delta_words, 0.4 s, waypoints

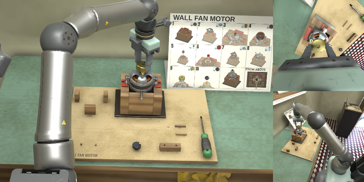R 64 978 1277, 0 100 0, 59 0 -80, 47. Base. Camera 1191, 3 65 76, 100 -4 0

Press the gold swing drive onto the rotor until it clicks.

R left 1 up 4 cw 2 close 10 B500500500
